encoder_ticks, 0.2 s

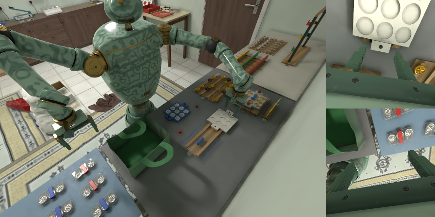R joints 22 132 -30 127 138 -67 30, 310 -456 215, 0 0 -100, 0 -100 0, 110. L joints 92 33 -98 61 118 -92 -34, 613 277 53, -1 0 -100, -100 0 1, 58. Torso joints 291. Base. Camera 811 -423 741, -53 44 -73, 68 73 -6
2295,3554,1701,3494,3619,1284,2392,110,3095,2418,933,2738,3390,1002,1656,58,291,0,0,2048

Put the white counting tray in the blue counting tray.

2294,3554,1702,3494,3619,1284,2392,110,3077,2414,935,2731,3371,1025,1646,58,291,0,0,2048
